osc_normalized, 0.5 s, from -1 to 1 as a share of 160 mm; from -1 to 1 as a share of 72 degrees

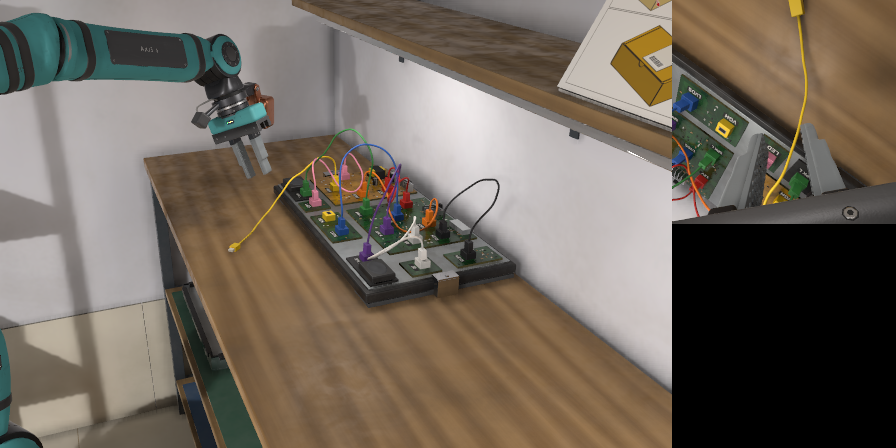R 675 69 128, 15 -33 -93, -34 87 -36, 30. Base. Camera -136 -1010 616, 63 66 -41, 72 -69 -1

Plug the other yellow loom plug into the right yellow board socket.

[-0.315, -0.069, -0.271, 0.057, 0.300, 0.132, 0.46, 0.000, 0.000, 0.000]
